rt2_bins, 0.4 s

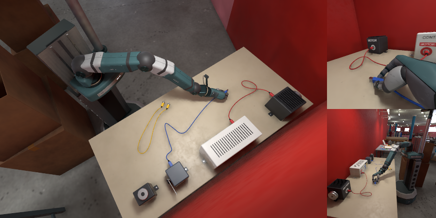R 692 493 815, 17 73 -67, 99 -11 14, 2, tips 16 34 124, 16 58 125, 6 44 69. Base. Camera 824 -164 1844, -34 28 -90, 78 62 -10

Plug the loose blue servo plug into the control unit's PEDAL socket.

0 131 104 151 140 138 114 255 128 128 128 128 128 128 128 128 127 128 128 128
